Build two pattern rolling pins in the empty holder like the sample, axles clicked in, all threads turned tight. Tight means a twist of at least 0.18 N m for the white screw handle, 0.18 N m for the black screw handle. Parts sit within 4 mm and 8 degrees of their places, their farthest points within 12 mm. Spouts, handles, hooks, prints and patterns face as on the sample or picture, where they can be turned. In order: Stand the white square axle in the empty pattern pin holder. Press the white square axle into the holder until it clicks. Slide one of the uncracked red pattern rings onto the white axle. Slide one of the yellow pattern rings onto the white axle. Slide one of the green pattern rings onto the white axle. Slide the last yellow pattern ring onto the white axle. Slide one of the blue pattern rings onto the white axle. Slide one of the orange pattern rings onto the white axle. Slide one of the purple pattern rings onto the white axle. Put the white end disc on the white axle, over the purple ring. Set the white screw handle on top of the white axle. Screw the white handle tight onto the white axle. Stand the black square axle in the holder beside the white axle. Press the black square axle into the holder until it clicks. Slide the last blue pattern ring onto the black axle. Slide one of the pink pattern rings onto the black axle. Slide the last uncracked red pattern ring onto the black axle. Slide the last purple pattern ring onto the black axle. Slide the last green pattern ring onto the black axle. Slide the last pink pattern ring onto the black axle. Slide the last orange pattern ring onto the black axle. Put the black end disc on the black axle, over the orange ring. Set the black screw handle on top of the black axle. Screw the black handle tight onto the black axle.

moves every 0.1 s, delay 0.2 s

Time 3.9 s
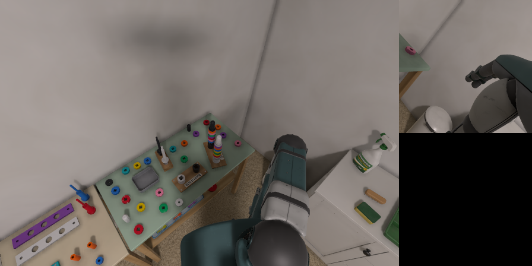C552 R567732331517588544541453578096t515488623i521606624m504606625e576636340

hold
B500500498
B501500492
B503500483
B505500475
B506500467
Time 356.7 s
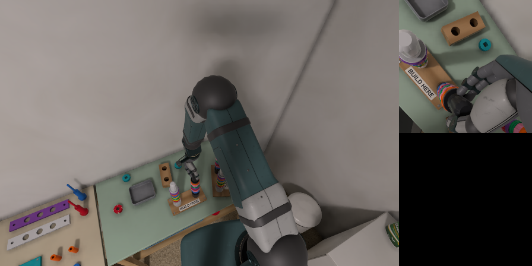C552 R496713354523580445469560574034t516523624i523570625m506572625e511573331

R506500499499559500500
R506500498499558500500
R506500497499558500500
R505500496499559500500
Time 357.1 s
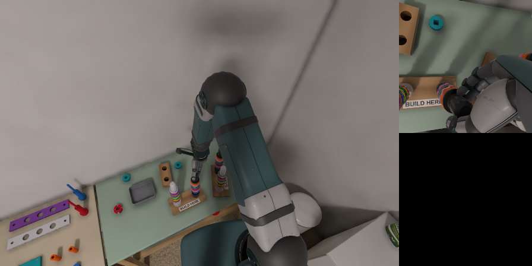C552 R496713354465580451545560566034t515523624i523570625m506572625e515571331

R503500495499558500500
R502500494499558500500
R501500494499559500500
R499500494500559500500
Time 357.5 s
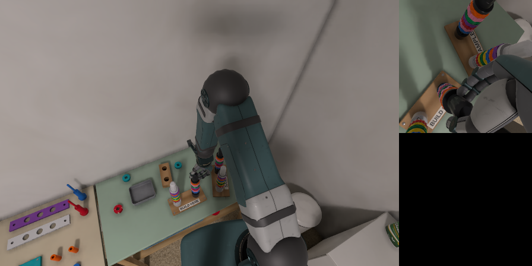C552 R497713353441580489578560515034t515522624i523570625m506572625e514569330

R498500494500556500500
R498500496500546500500
R498500497500533500500
R499500498500518500500
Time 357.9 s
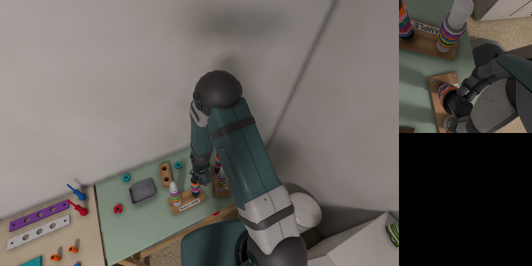C552 R497714353453580537563560450034t514523624i523570625m506572625e509568327

Rt502508499m500496499
Rt502509499m500495499
hold
Rt501507499m500496499
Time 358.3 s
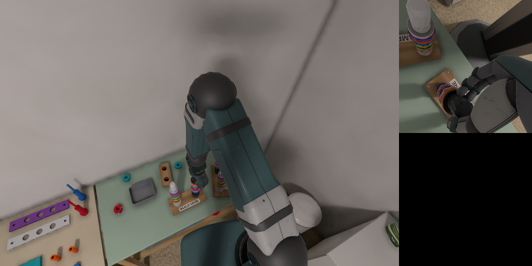C552 R497714353463580547550559437033t514523624i523570625m506572625e508568326

Rt500502500i500499500m500499500
Rt500499500i500501500m500501500
Rt500497500i500503500m500504500
Rt500496500i500504500m500505500
Rm500503500
Ri500502500
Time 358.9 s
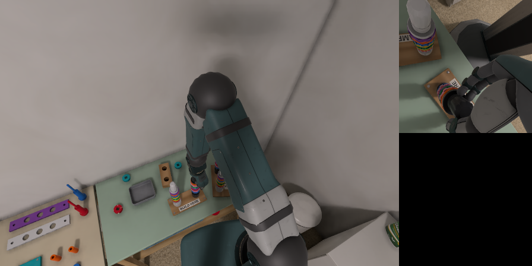C552 R497714352463580547550560437040t514519624i523572625m506575625e508568326

Ri500502500
R500500501500498500500t501499500i500502500m500501500
R501500501500486500500i500502501
R503500502500471500500
R503500504500456500500i500501500
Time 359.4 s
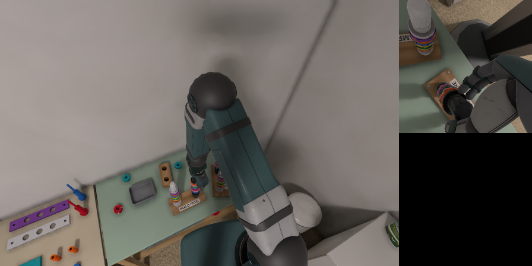C552 R496714353461580545552560440044t514517624i523575625m506577625e509568327

R503500506500448500500
R502500505500453500500
R500500504500463500500t500506500i500494500m500494500
R500500502500479500500t500512500i500489500m500488500
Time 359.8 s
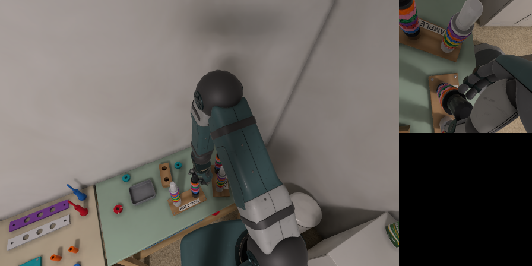C552 R497714353441580511579560485045t515517624i523577625m506577625e513569329

Rt500512500i500489500m500488500
Rt500498500i500489500m500492500
Rt500507498i500500499m500496498
Rt501520495i499496498m500492496
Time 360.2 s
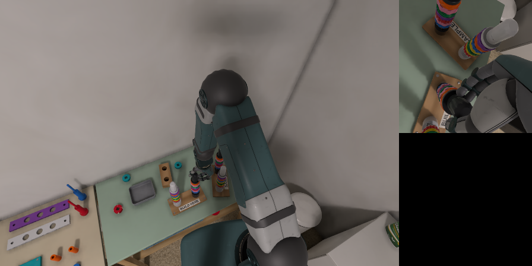C552 R497714353440580495580560505034t515520625i524568625m506571626e514569330

R499500500501500500500t503533490i498491496m500488494
Rt503533489i498488496m499484494
R500500499500502500500t502530490
R500500498500514500500m499482494
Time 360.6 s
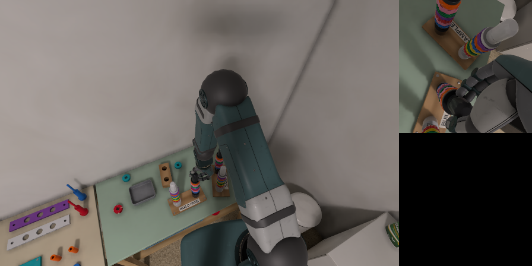C552 R497714353440580495580560506032t516523624i524568625m506572625e514569330

R500500497501526500500
R500500496501532500500
R500501496501531500500
R500501497501524500500
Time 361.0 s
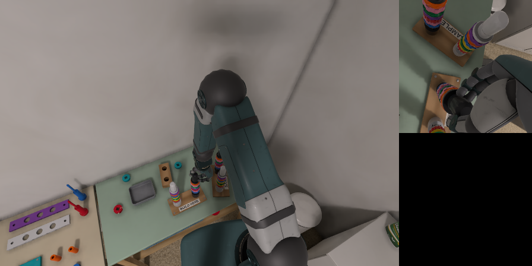C552 R497714353441580511579560484032t516524624i523568625m506572626e512569329

R499500497502518501500
R499500497502521501500
R498500497502527500500
R498500497502525500500
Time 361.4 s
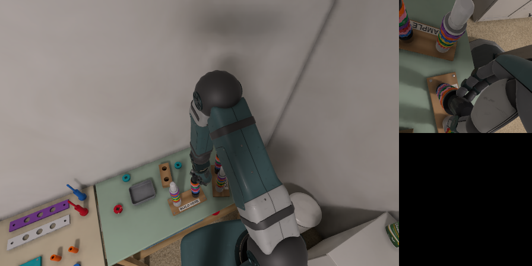C552 R497714353449581530568559458031t514524624i523567625m506573625e510568327

R498501497502519501500
R498501497502511501500t509529491m499480493
R499501498502505501500
Rt511529491
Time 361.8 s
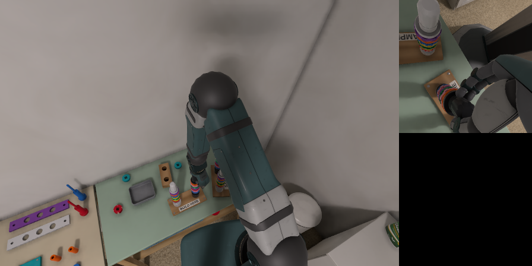C552 R497714353462581544552558438030t509524623i524566624m506573625e508568326

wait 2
Rt506515497i498494499m499490497
R500500499502499501500t499500500i499500500m500499500
R500500499502495501500t500498500i500502500m500502500
R501501500502489501500t500496500i500504500m500505500
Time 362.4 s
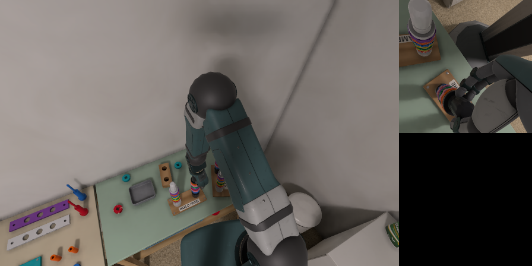C552 R497714353463581545551558437031t510524623i525566624m507573625e508568326

R502500501502478501500t502493500i500511500m500509500
R502500502501469501500t504492501i499513501m500505500
R502500503501465501500i499508501
R502500504500466500500t503498501
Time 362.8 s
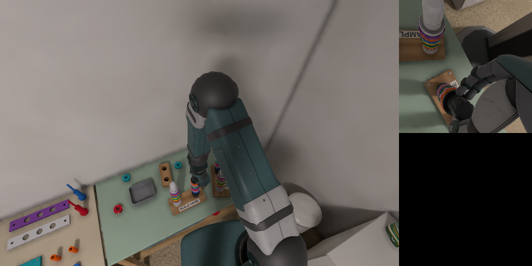C552 R497714353452580536564560452044t511517624i525574625m507579625e510568328

R501500503500475500500
R500500502500484500500t501508500i500494500m500494500
Rt501513500i500488500m500488500
R501500500500498500500t501513500i500488500m500488500
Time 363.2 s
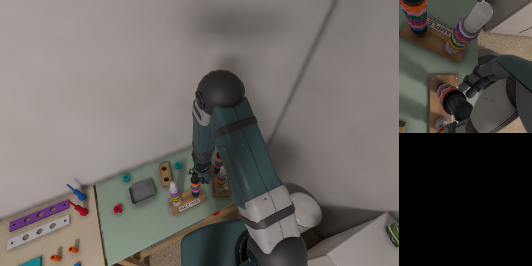C552 R497714353441580511579560485048t514515625i524578626m507578625e513569329

Ri500487500m500487500
R500500500t501506498i499498499m499496498
Rt501520495i498495498m499492496
Rt502531490i498490496m499486493
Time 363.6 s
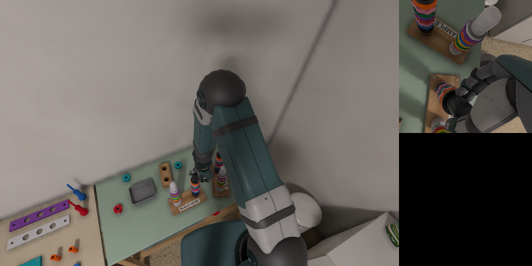C552 R497714353441580509579560486035t515519626i525567626m507571627e513569329

Rt502524493i499491497m500487495
R501500500501501500500i499490497
R501500499501507501500t502524493i498488497m499485495
R501500498501514500500t502528491i498487496m499483494
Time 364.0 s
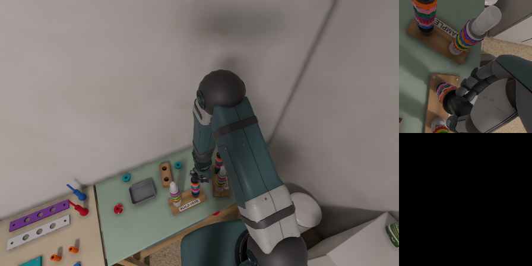C552 R497714353441580509579560486032t516524624i524568625m506573626e513569329

R500500498501517500500t503529490
R500500497501517500500
R500500497501515501500t506528491
R500500497502515501500
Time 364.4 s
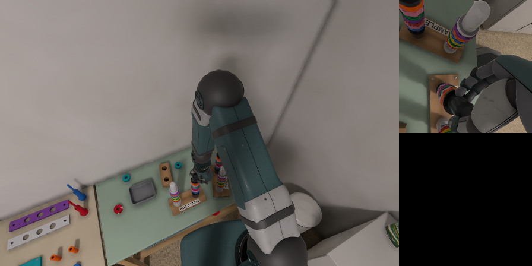C552 R497714353444580521575559471031t512524623i525567625m506573625e512569328

R500500497502521501500
R499500496501527500500t510528491
R498500497501526500500
R499500498502520501500t514528491m499482494
